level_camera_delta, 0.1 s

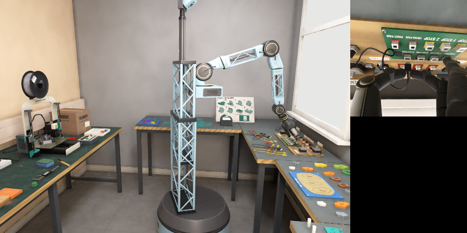R 958 564 1813, 58 81 -3, 9 -4 99, 9, tips 0 -18 159, 30 95 177, 0 14 161, -30 97 176. Base. Camera 635, 0 21 98, 100 0 0

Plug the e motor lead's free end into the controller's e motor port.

R499504499501501500491t500521486i500500500m500470478r500499500 B500500500
